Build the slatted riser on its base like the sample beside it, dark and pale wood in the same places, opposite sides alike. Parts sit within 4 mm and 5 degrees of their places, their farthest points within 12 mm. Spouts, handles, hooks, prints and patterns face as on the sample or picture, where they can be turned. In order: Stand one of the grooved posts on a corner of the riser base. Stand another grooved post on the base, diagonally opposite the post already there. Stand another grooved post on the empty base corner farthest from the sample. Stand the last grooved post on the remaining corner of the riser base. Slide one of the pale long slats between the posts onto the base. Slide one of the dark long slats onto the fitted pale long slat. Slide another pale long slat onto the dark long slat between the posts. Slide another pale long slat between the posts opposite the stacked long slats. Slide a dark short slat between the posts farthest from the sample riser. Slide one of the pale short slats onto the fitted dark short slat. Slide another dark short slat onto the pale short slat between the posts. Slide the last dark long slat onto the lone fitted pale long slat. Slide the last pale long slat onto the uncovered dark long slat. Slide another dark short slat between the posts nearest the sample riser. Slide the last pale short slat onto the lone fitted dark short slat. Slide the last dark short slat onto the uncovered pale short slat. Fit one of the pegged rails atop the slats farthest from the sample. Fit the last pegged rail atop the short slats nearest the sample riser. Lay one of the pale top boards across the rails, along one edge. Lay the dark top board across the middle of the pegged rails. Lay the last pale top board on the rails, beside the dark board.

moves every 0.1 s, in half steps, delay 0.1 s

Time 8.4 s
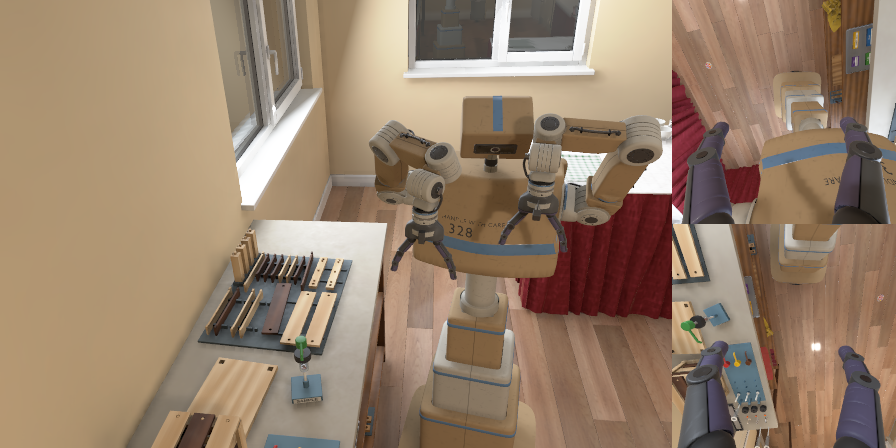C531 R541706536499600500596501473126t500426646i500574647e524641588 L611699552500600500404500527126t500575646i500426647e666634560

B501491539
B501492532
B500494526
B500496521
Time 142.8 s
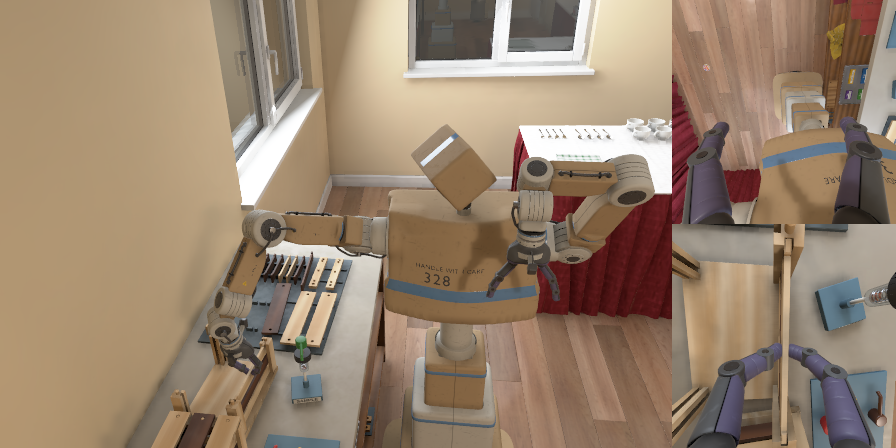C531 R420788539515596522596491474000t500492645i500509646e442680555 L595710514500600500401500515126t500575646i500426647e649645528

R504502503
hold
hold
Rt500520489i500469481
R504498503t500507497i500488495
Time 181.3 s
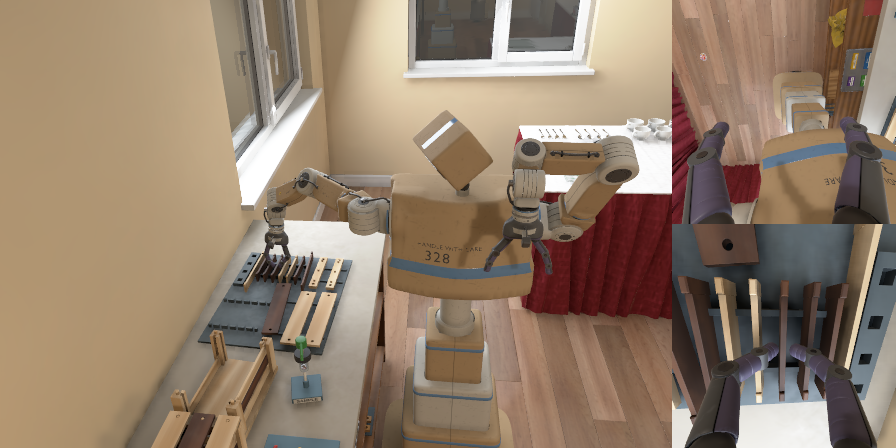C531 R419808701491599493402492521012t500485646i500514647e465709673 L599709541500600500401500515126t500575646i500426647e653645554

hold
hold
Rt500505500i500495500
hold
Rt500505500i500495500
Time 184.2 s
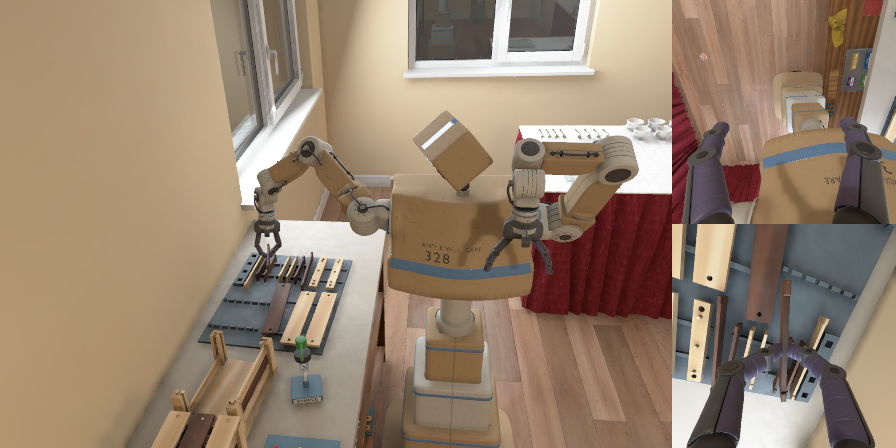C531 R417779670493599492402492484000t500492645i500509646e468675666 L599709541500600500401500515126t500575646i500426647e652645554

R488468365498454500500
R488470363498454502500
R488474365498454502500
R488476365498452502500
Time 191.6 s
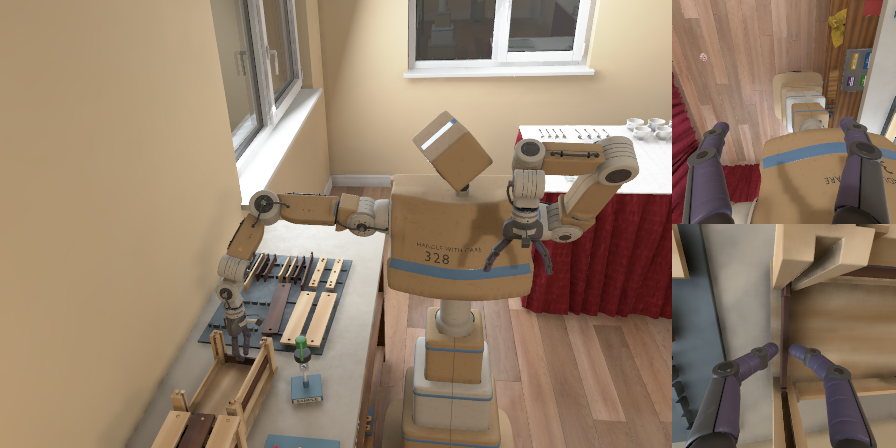C531 R408802575505599487477489403012t500485646i500514647e434693616 L599710540500600500401500515126t500575646i500426647e653645554

R522462594510464500500
R526468617512456500500e524430513
R528474628513452498500e523440509
R529480630513452496500e521454508
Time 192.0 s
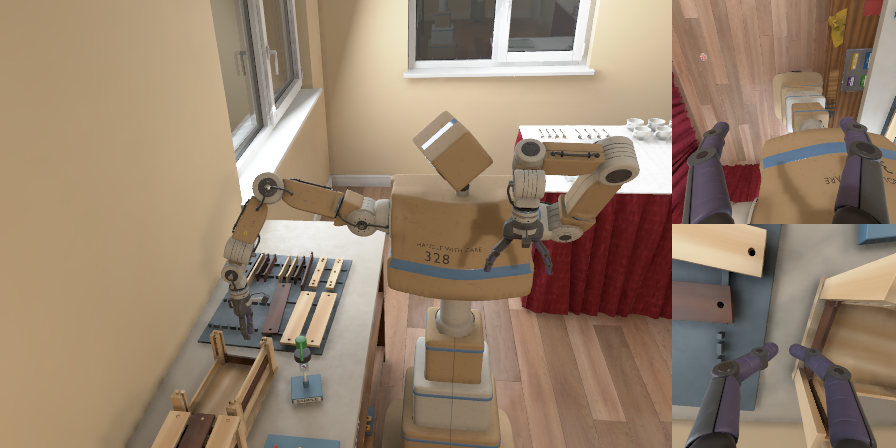C531 R412795596506600496504496400012t500485646i500514647e439678619 L599710540500600500401500515126t500575646i500426647e653645554

R529484632513450494500e517466505
R531488634513450494500
R529490630514452493500
R529490630514450491500
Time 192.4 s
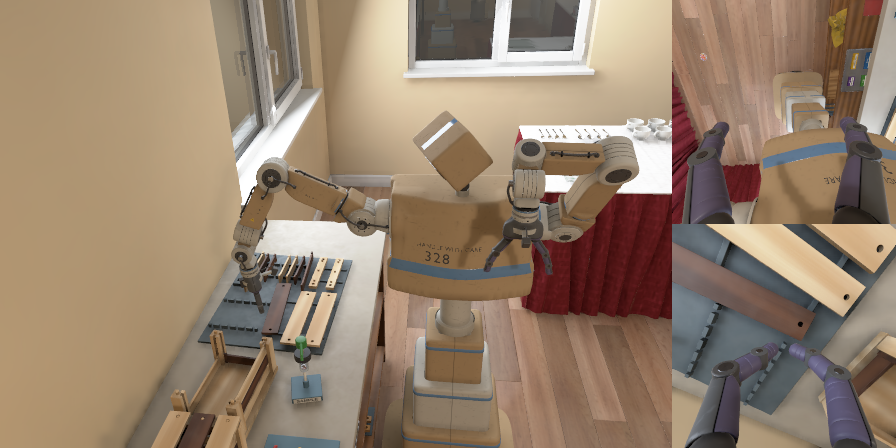C531 R418793624509599508539504408012t500485646i500514647e442672621 L599710540500600500401500515126t500575646i500426647e653645554

R530492628512450490500
R529494630512452490500
R529496630511452488500
R529498632511452486500
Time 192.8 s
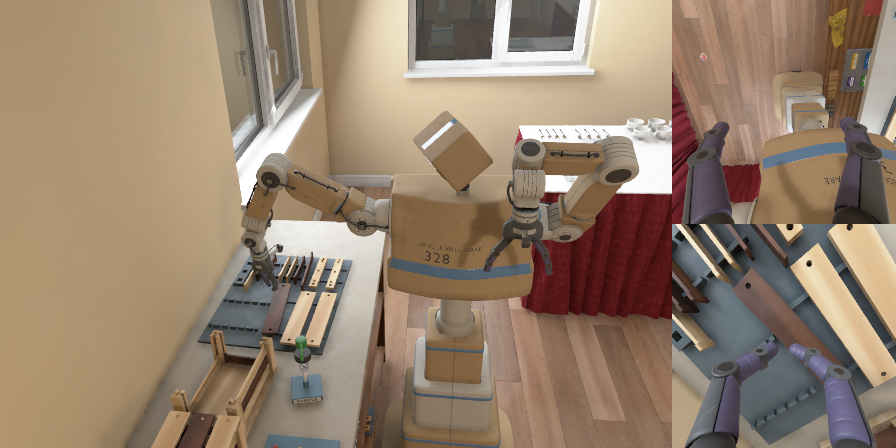C531 R424792652511597520569507428012t500485646i500514647e442674622 L599710540500600500401500515126t500575646i500426647e653645554

R529502632511452484500
R531504633512452482500
R528506626511454484500
R525510611509460485500
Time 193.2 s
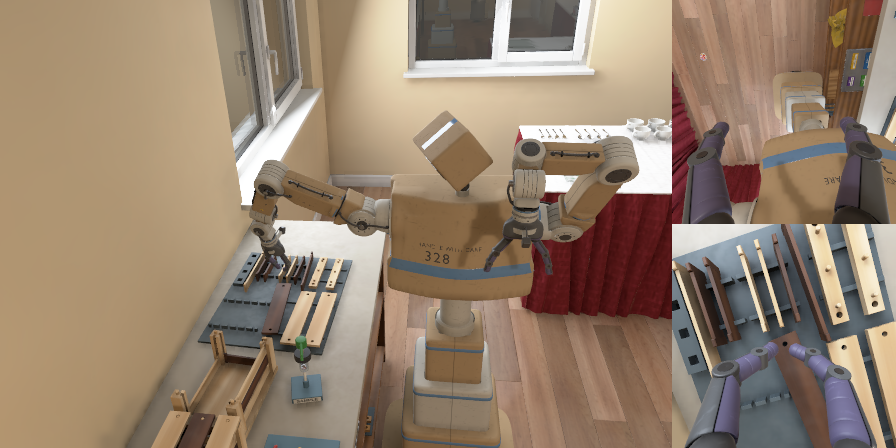C531 R430793680514594531590501457012t500485646i500514647e438684626 L599710540500600500401500515126t500575646i500426647e653645554

R521514590507468487500
R516520562506478491500e486566507
R511522537505486495500e488558498
R505520515
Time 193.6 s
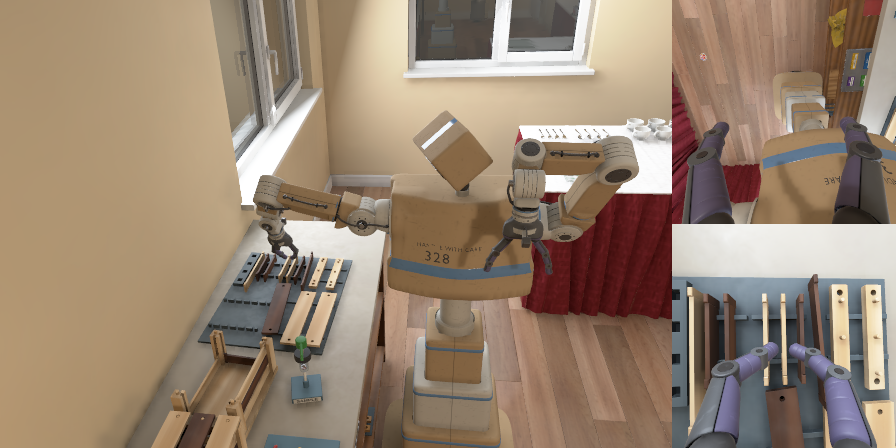C531 R434797697515591538597494477012t500485646i500514647e435697628 L599710541500600500401500515126t500575646i500426647e653645554

R501514504
R502508500
hold
hold
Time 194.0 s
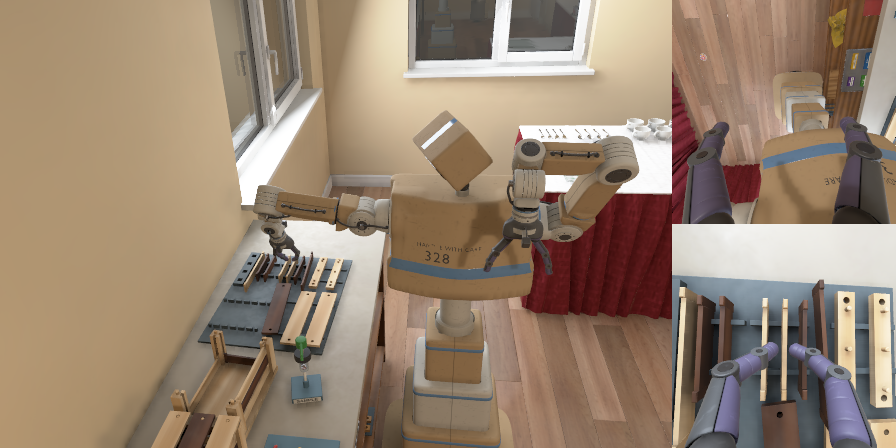C531 R434800698515591539597494478012t500485646i500514647e435700628 L599710540500600500401500515126t500575646i500426647e653645554

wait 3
R502498500
hold
hold
R506512499500502498500e497522495
R511526498e495534493
R510532500
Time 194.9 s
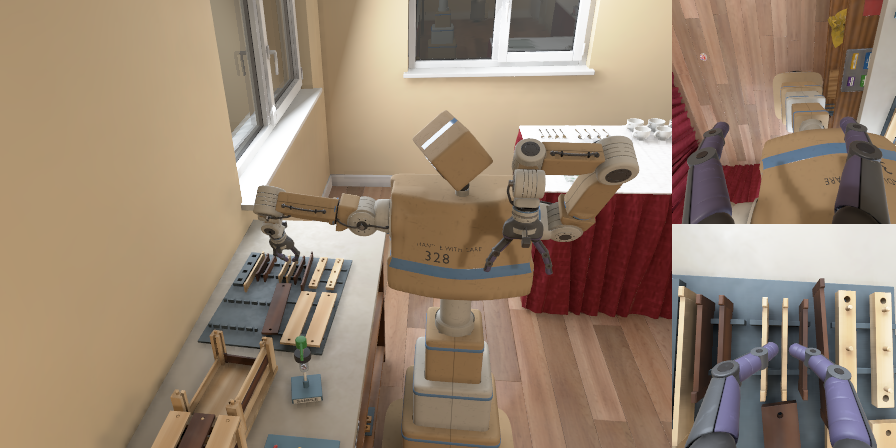C531 R434802697516590540597493477012t500485646i500514647e434703627 L599710540500600500401500515126t500575646i500426647e653645554

R506528501
R502520500
R502510500
R502502500
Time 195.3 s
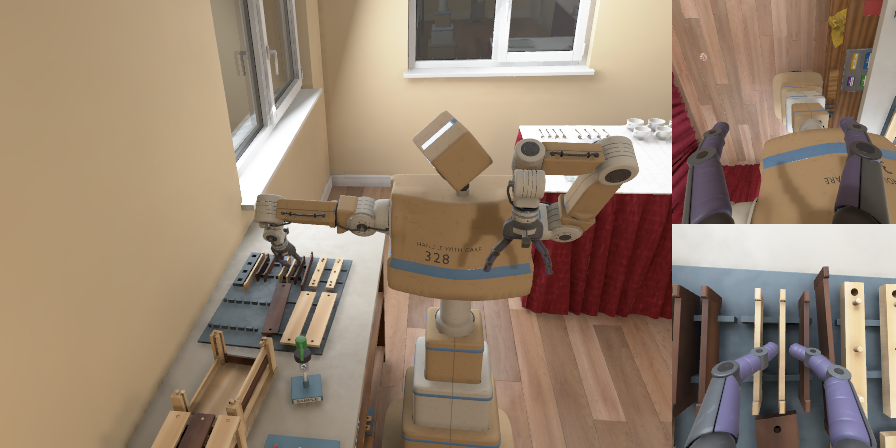C531 R435807697516590540597493477012t500485646i500514647e434707628 L599710540500600500401500515126t500575646i500426647e653645554

hold
hold
Rt500506500i500495500
hold
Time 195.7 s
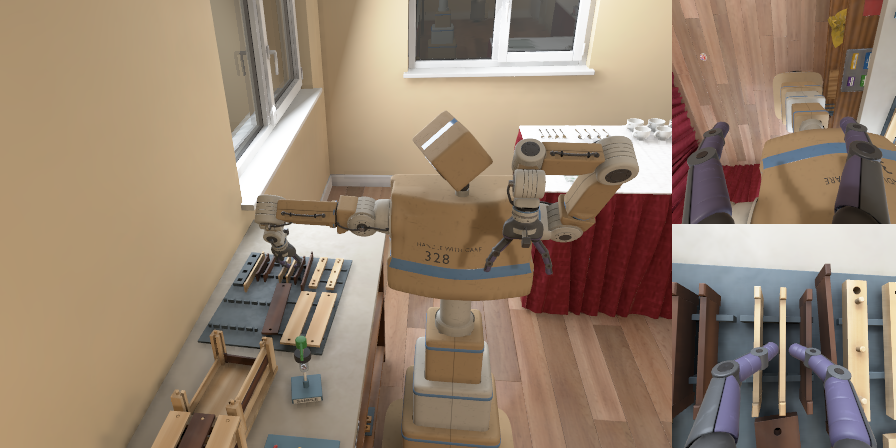C531 R435808697516590540597493477012t500485646i500514647e434707628 L599710540500600500401500515126t500575646i500426647e653645554

Rt500506500i500495500
Rt500502499i500498499
Rt500512494i500483491
Rt500522488i500468481
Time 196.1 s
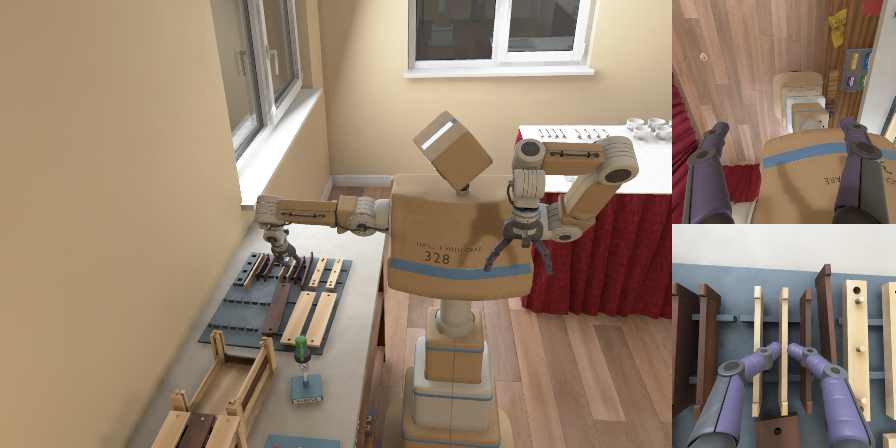C531 R435808697516590540597493477004t500490647i500511647e434707628 L599710540500600500401500515126t500575646i500426647e653645554

Rt500528482i500460472
R502490502
R502480502502502502500
R502470502
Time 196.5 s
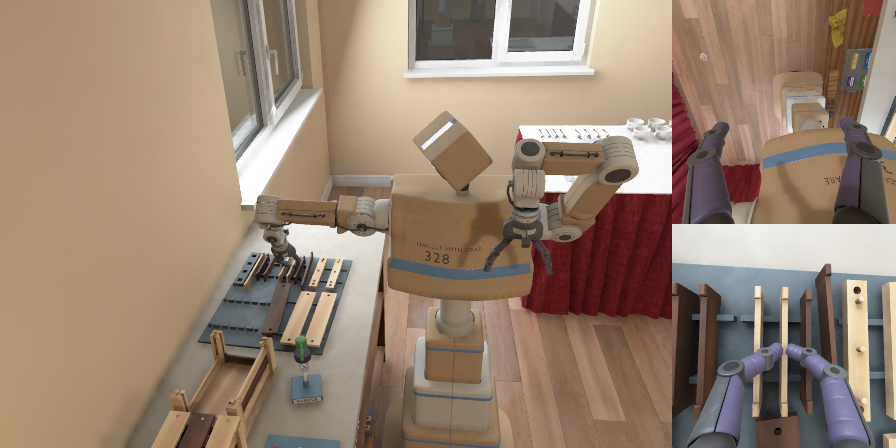C531 R435808697516590540597493477000t500492645i500509646e434707628 L599710540500600500401500515126t500575646i500426647e653645554

R502466500500500500500
R502466500e498484489
R502472500
R502484502
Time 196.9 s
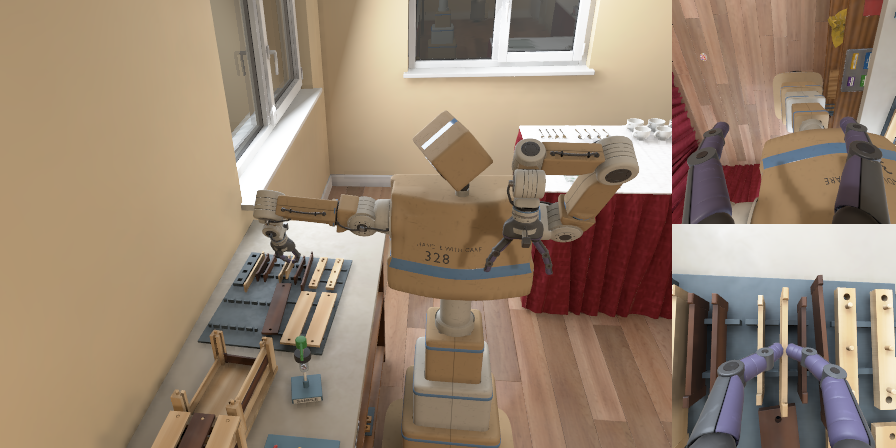C531 R435801697515590540597494477000t500492645i500509646e434702626 L599710540500600500401500515126t500575646i500426647e653645554

hold
hold
hold
R503476496500502500500
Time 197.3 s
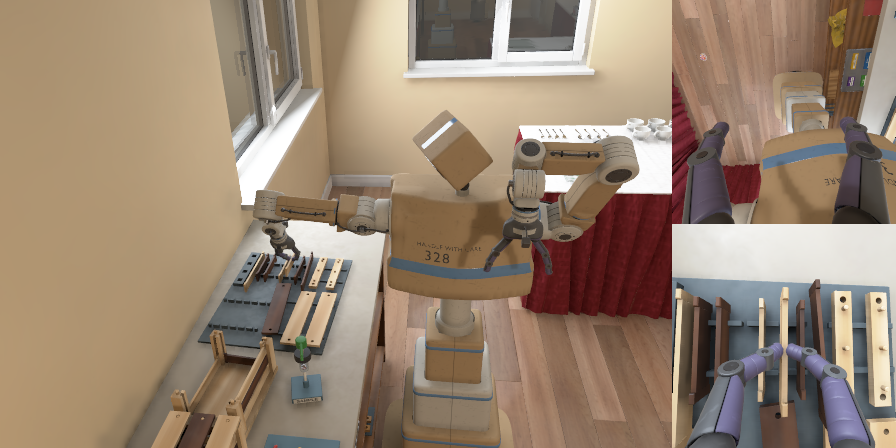C531 R435800698516590540597494477000t500492645i500509646e434702626 L599710540500600500401500515126t500575646i500426647e653645554

R500452488500504500500
R493438464500514500500
R486434436498526500500
R481438409498536500500
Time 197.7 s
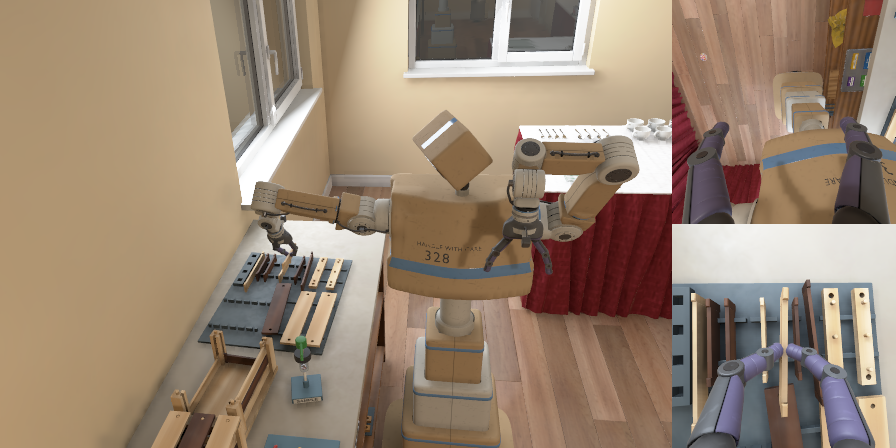C531 R433788690519590538594494467000t500492645i500509646e435689620 L599710540500600500401500515126t500575646i500426647e653645554

R475442389498542498500
R473450378498546498500
R472456374498548498500
R473464377498550498500
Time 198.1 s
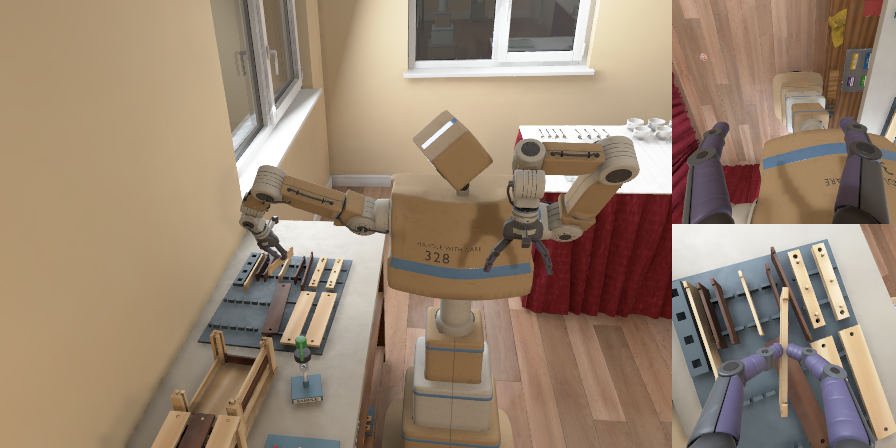C531 R427778664531590530579493439000t500492645i500509646e440675611 L599710540500600500401500515126t500575646i500426647e653645554

R473468377496550497500
R472470374496550499500
R472472372498550500500
R472476372498550500500
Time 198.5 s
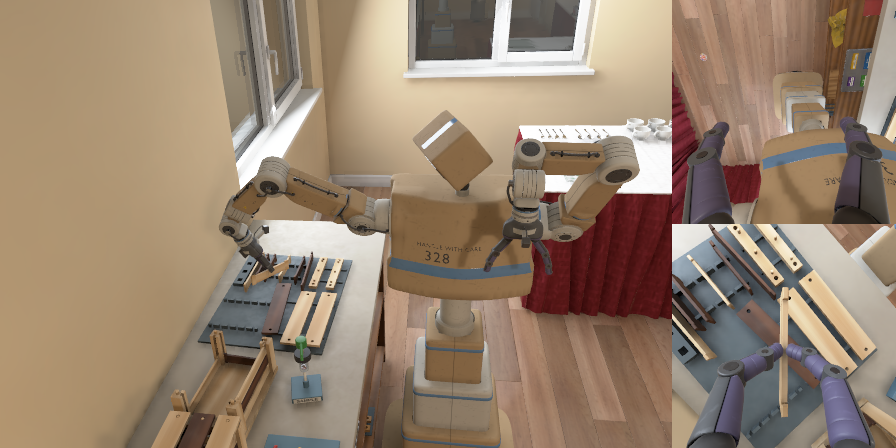C531 R421772637540590516552492415000t500492645i500509646e443670610 L599710540500600500401500515126t500575646i500426647e653645554

R472478374496550499500
R472480372496550499500
R472482372496550499500
R473486370496550501500
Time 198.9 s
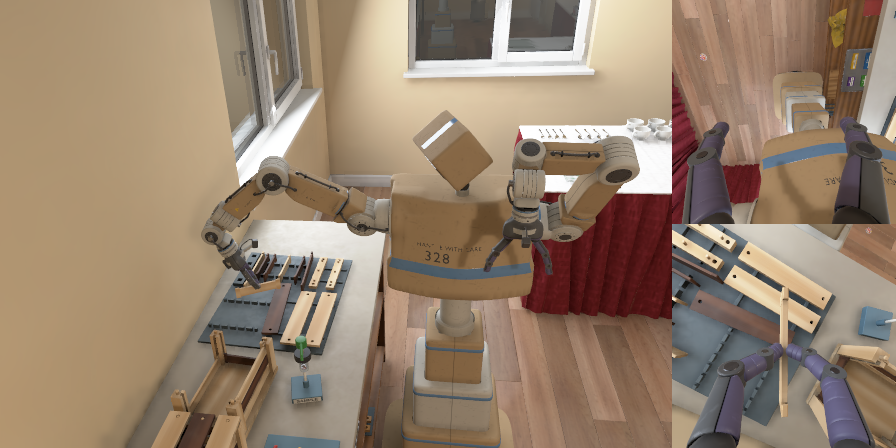C531 R415768609543590500518491402000t500492645i500509646e442671612 L599710540500600500401500515126t500575646i500426647e653645554

R476490375496550501500
R475492379496548501500
R477498391496544501500
R484508417498534502500
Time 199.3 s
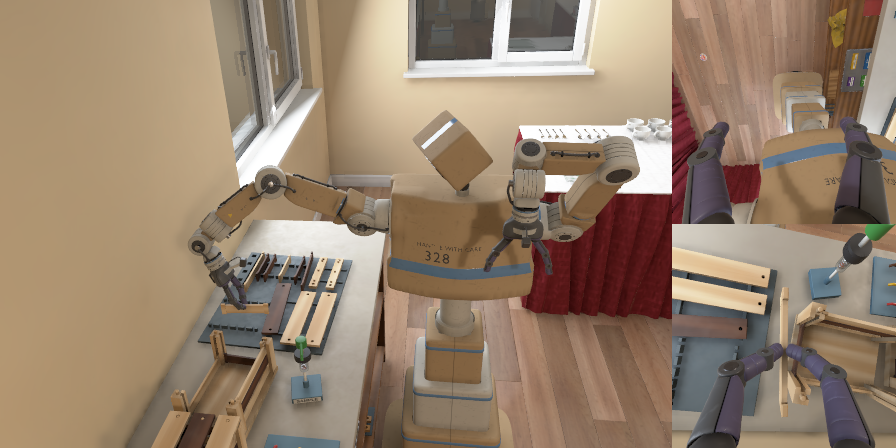C531 R409767583540590484485490402000t500492645i500509646e439677611 L599710540500600500401500515126t500575646i500426647e653645554

R490516439498526502500
R496520469
R500520492
R502514502
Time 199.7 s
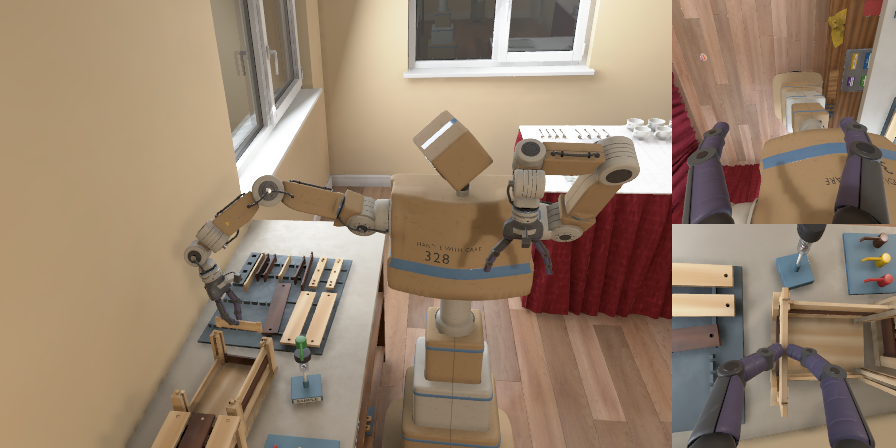C531 R407771574538590479474489404000t500492645i500509646e437681609 L599710540500600500401500515126t500575646i500426647e653645554

R502510502
R502506502
R504504503
R504502503
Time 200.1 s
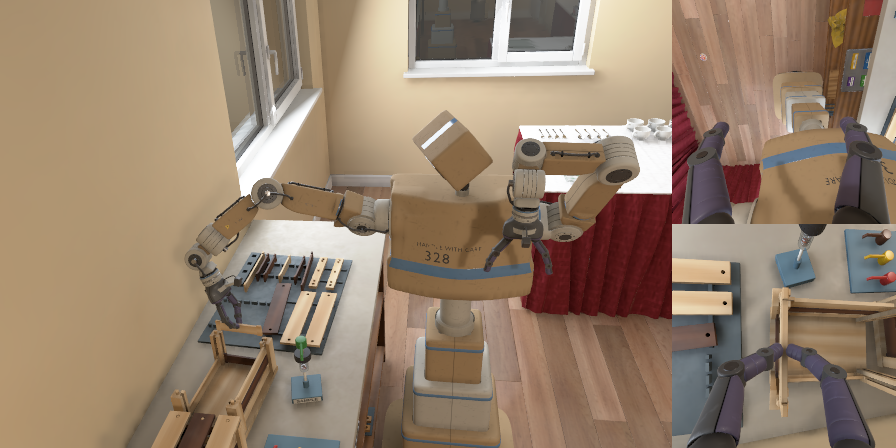C531 R407773574538590479474489404000t500492645i500509646e437683609 L599710540500600500401500515126t500575646i500426647e653645554

hold
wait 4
R503496505
hold
hold
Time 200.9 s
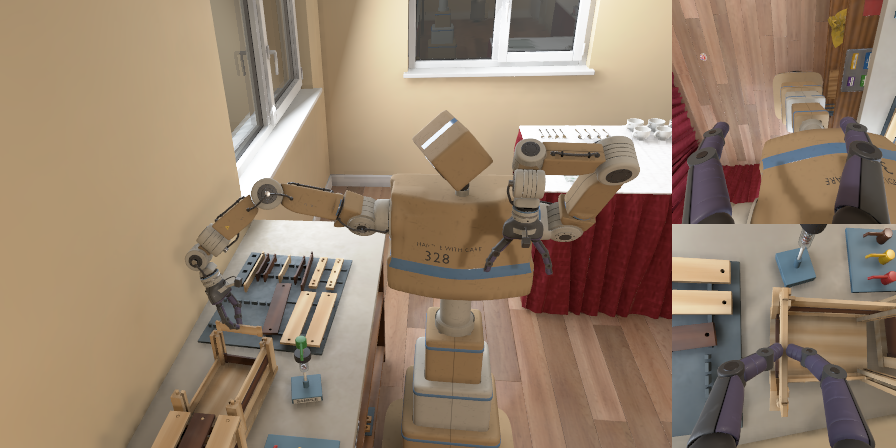C531 R407774574538590479474489404000t500492645i500509646e437683609 L599710540500600500401500515126t500575646i500426647e653645554

hold
R504498503500502500500
R504502503500502498500
R505506503498502498500
R504508503
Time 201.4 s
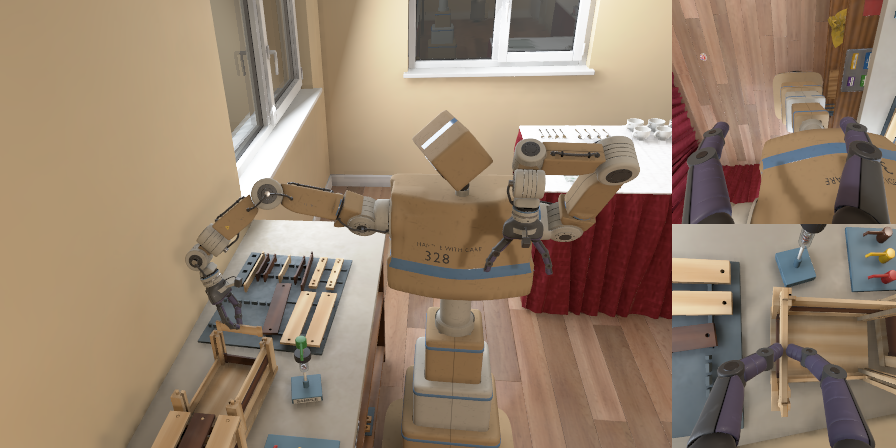C531 R407774574539590479473489404000t500492645i500509646e436684609 L599710540500600500401500515126t500575646i500426647e653645554

R504508503500502500500
R504508503
R504508503
R504508503
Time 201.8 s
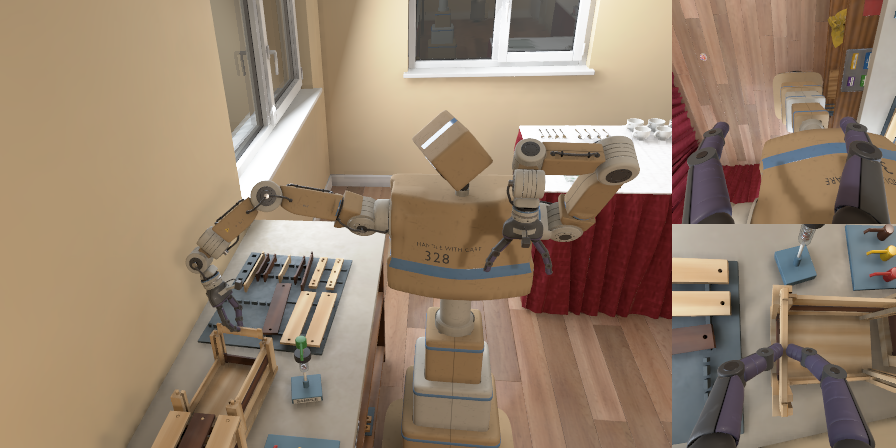C531 R407777575539590478472489405000t500492645i500509646e436686609 L599710540500600500401500515126t500575646i500426647e653645554

R504508503
R504506503
R502502502
hold
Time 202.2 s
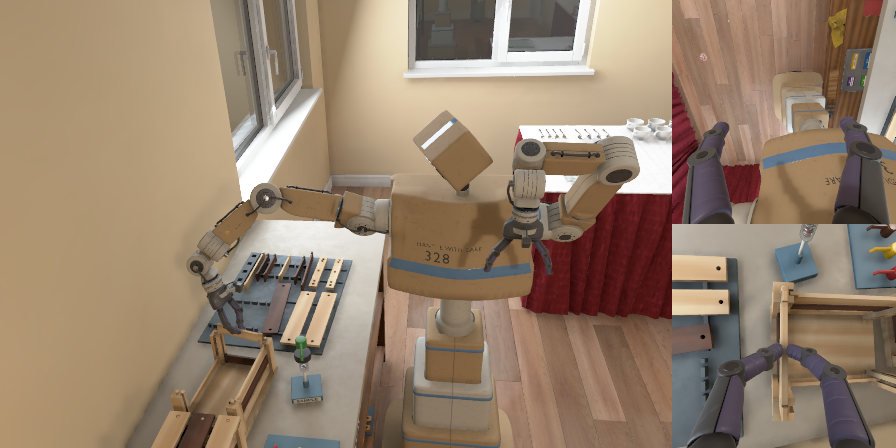C531 R407779575538590478472489405000t500492645i500509646e435687609 L599710540500600500401500515126t500575646i500426647e653645554

hold
hold
R506498501
R508500500
R508500502
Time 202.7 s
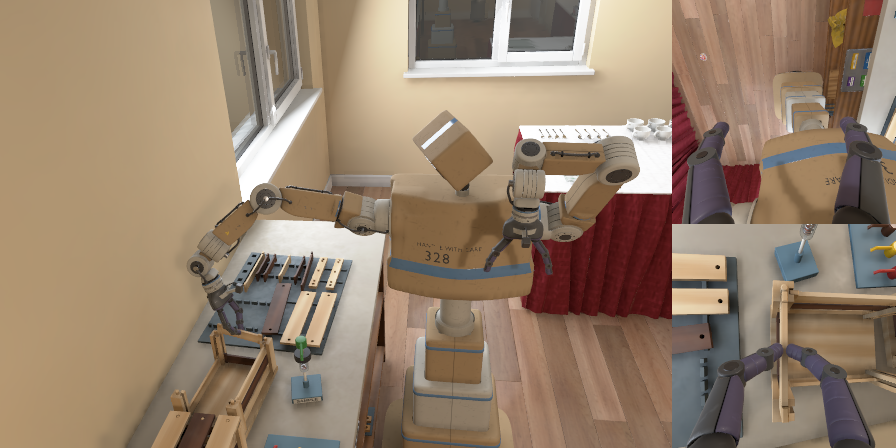C531 R408780574538590478472489405000t500492645i500509646e435687609 L599710540500600500401500515126t500575646i500426647e653645554

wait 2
Rt500526484i500461472
R506498501500498500500
R508498502
hold
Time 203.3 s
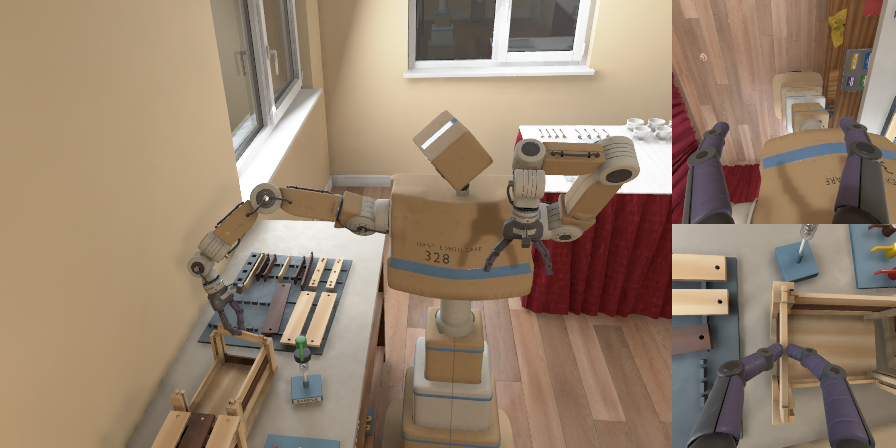C531 R408780574538590479472489404000t500492645i500509646e436687609 L599710540500600500401500515126t500575646i500426647e653645554

hold
hold
R502498502498498500500
R500498500
R498498500
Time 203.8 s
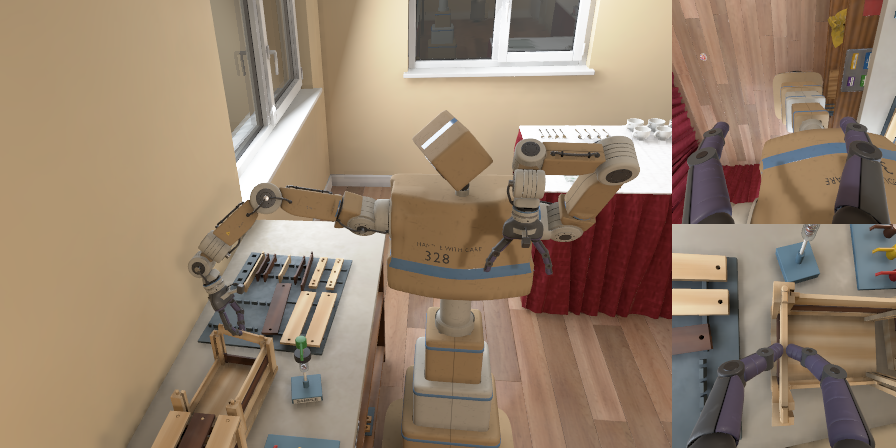C531 R408780574538590479473489404000t500492645i500509646e435687609 L599710540500600500401500515126t500575646i500426647e653645554

hold
hold
hold
R502494502
R502490502
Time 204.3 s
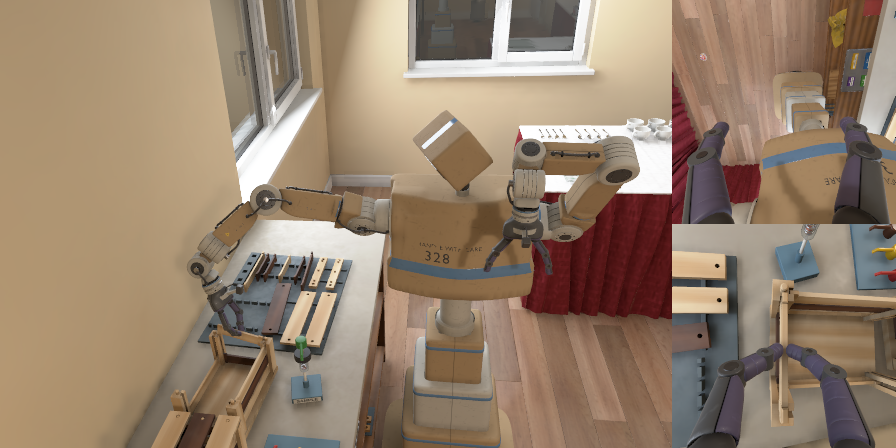C531 R408780574538590479473489404000t500492645i500509646e435687609 L599710540500600500401500515126t500575646i500426647e653645554

R502486502
R502486502
R502486502
R504490503500498498500
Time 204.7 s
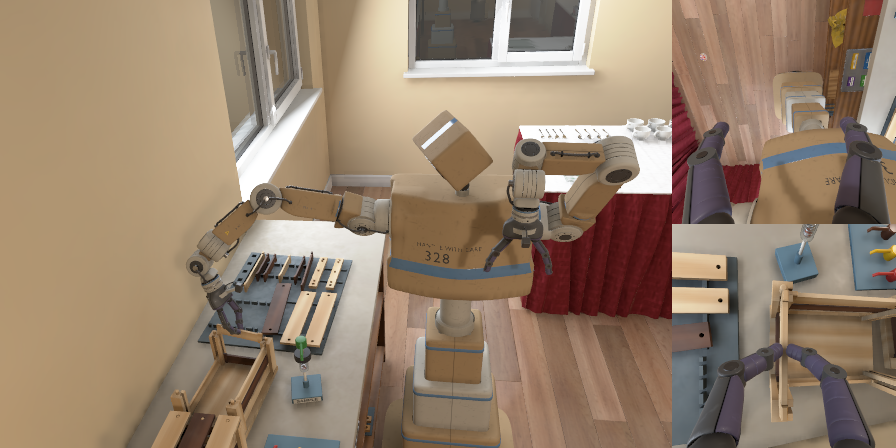C531 R407778574538590478473488404000t500492645i500509646e436686609 L599710540500600500401500515126t500575646i500426647e653645554

hold
R504502503500500500500
R504506503
R504508503
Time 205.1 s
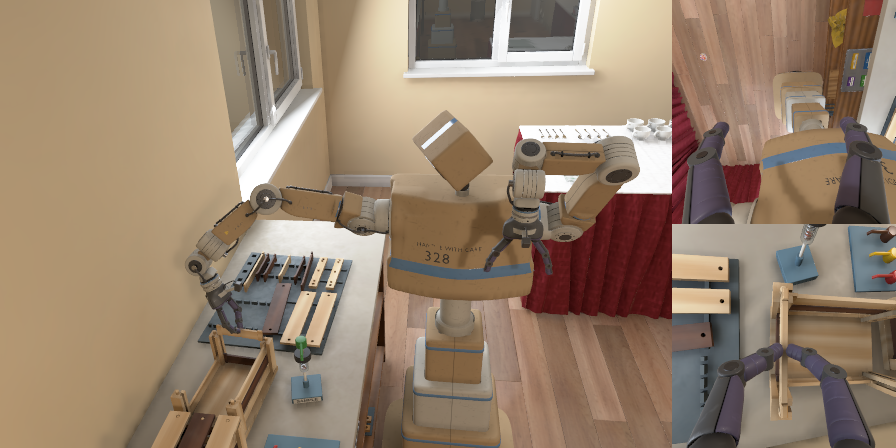C531 R407778574539590479474489404000t500492645i500509646e435687608 L599710540500600500401500515126t500575646i500426647e653645554

R504506503
R504502501
hold
R504496503
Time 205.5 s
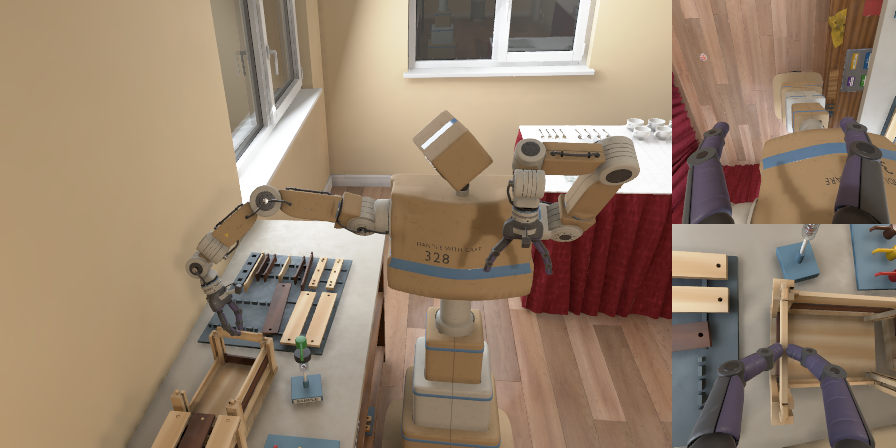C531 R407780574539590479474489404000t500492645i500509646e435688608 L599710540500600500401500515126t500575646i500426647e653645554

hold
R504500503
R504522503
R504544503
R504558503
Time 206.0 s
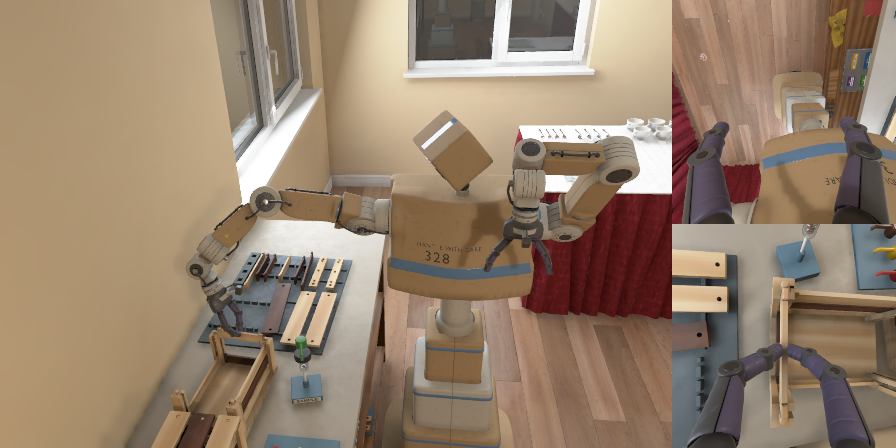C531 R407784574539589479474489404000t500492645i500509646e434692607 L599710540500600500401500515126t500575646i500426647e653645554

R504558503
R503544505
R503526505
R504512503
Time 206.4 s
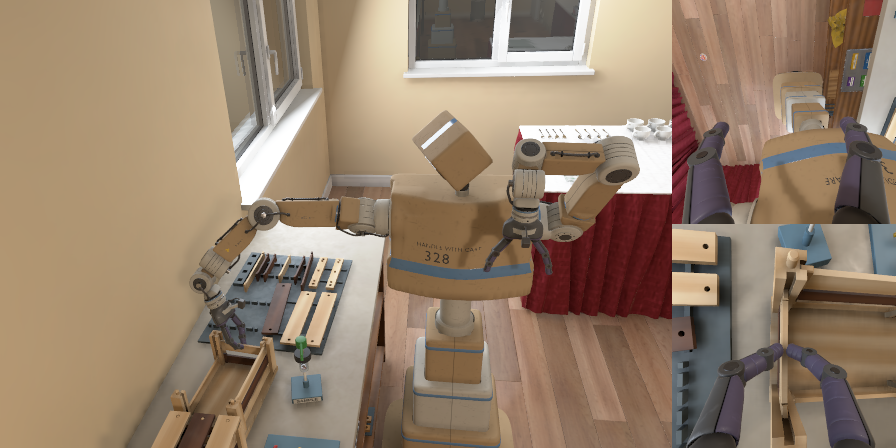C531 R407795574539590479474489404000t500492645i500509646e433699606 L599710540500600500401500515126t500575646i500426647e653645554

R504506503500500502500
R504502503
hold
hold
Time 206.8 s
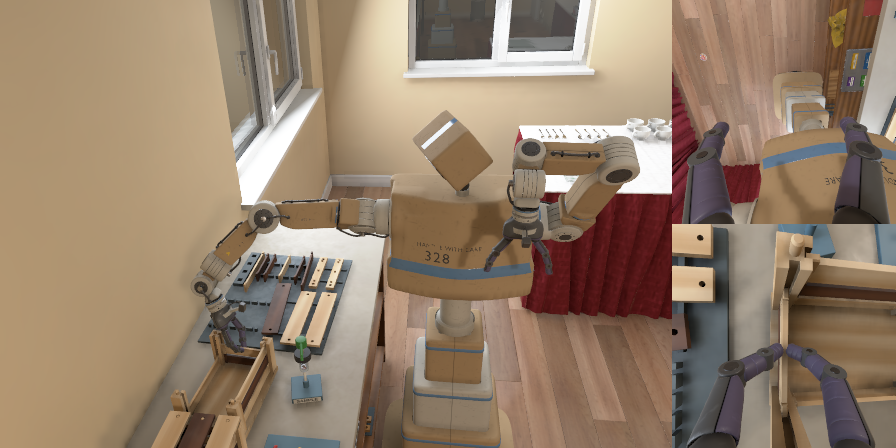C531 R407797574539590479474489404000t500492645i500509646e433700606 L599709540500600500401500515126t500575646i500426647e653645554

R504496503
hold
hold
hold
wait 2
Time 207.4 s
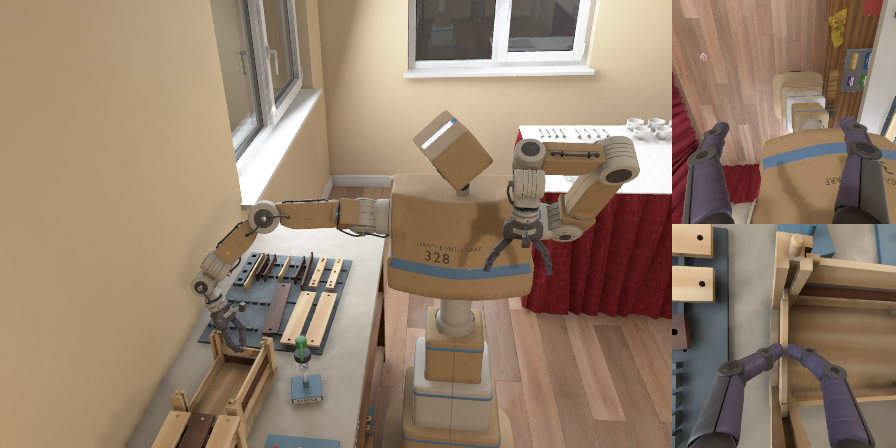C531 R407797574539590479474489404001t500491645i500509646e433700606 L599710540500600500401500515126t500575646i500426647e653645554

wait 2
Rt500524486i500462473
R504496503t500512494i500480490
Rt500499500i500500501
Rt500498500i500502500
Rt500497500i500503500
Ri500502499
hold
Rt500497500i500503500
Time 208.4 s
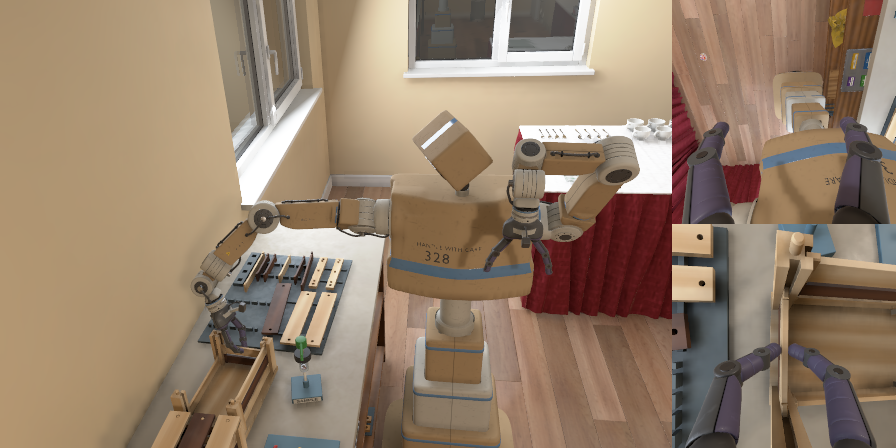C531 R407797574539590479474489404008t500488645i500512646e433700606 L599710540500600500401500515126t500575646i500426647e653645554

Rt500496500
Ri500503500
Rt500497500i500502500
hold
Rt500499501
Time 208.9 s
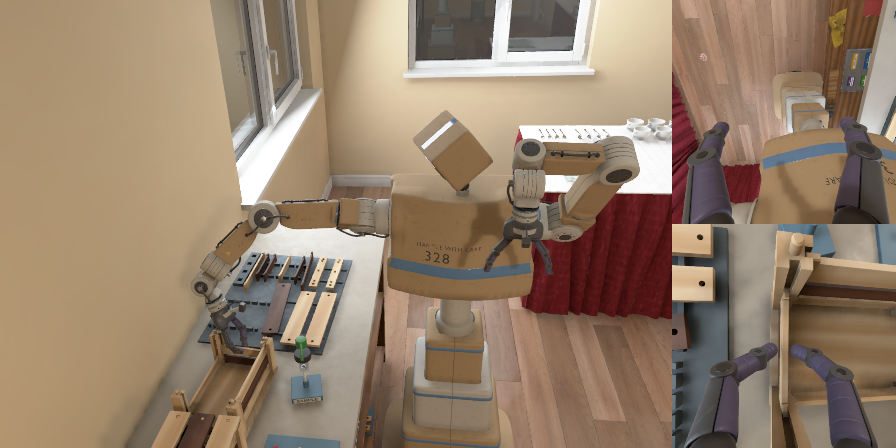C531 R407797574539590479474489404017t500483646i500516646e433700606 L599710540500600500401500515126t500575646i500426647e653645554

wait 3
R505476507500498502500t500501499
R507458518500494502500t500505498i500495498
R517456546499484506500t500502500i500498501
R528466583500472510500t500504499i500494498
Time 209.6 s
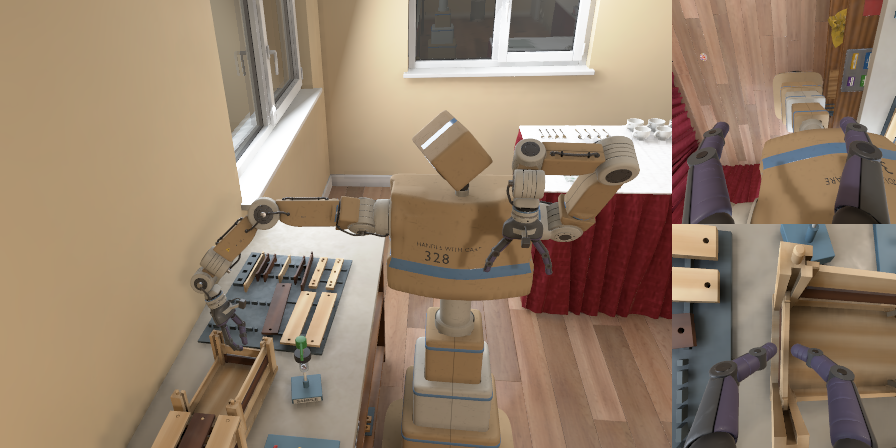C531 R407793575538590479476488404014t500485645i500515646e433696608 L599710540500600500401500515126t500575646i500426647e653645554

R535474611502460513500t500508497i500488495
R537482623504454513500t500499501i500501501
R539488630504450511500e520444510
R541492631504450509500e520452500
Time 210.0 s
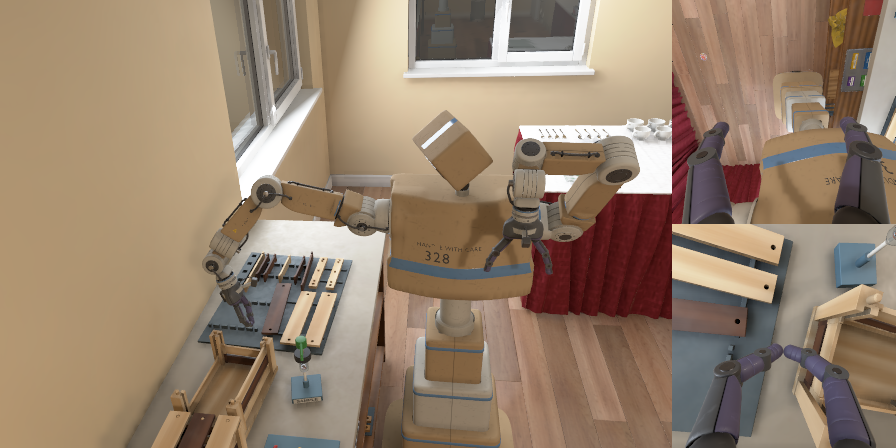C531 R414788600534594491507488401004t500489645i500509644e438680617 L599710540500600500401500515126t500575646i500426647e653645554

R541494631505450507500e515466497
R538496628505450507500t500499500e511476496
R538498628505450505500i500501500e507486493
R540498628507450504500
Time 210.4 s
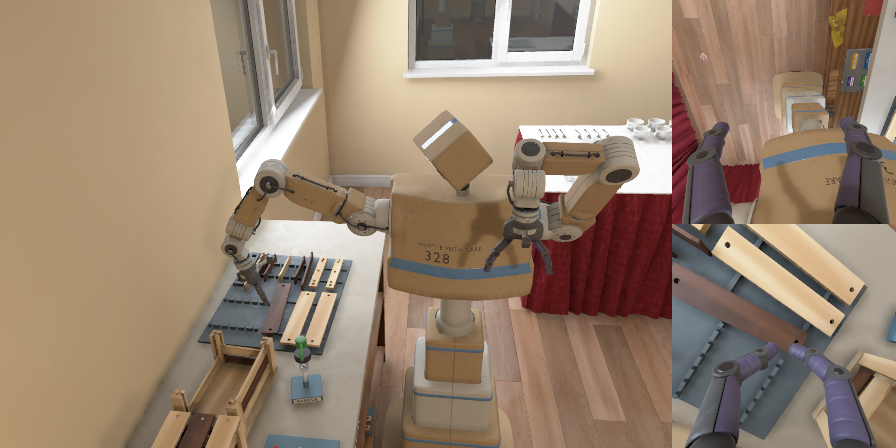C531 R422788628529596505543492410012t500485646i500514647e441673616 L599710540500600500401500515126t500575646i500426647e653645554

R540500628508450502500
R538502626508452500500
R538506628509450498500
R540508630509450496500
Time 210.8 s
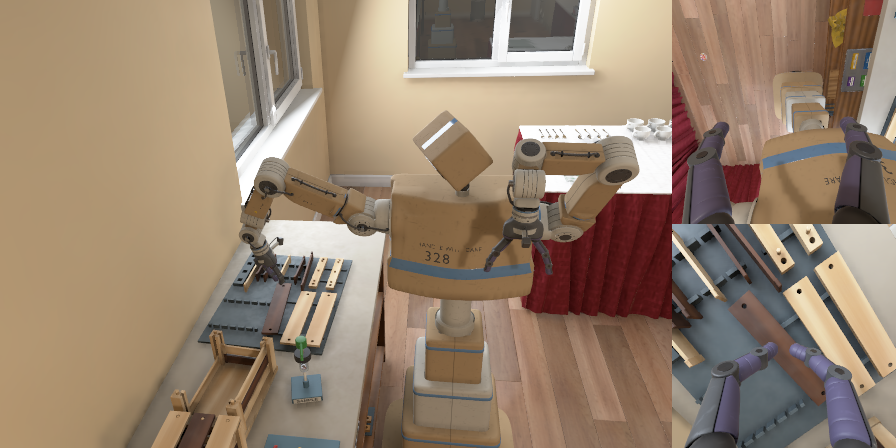C531 R430789655524595519572496431013t500485646i500514647e440676617 L599710540500600500401500515126t500575646i500426647e653645554

R540510628509450496500
R539512624509452494500
R536516617509456494500
R530518598509462494500
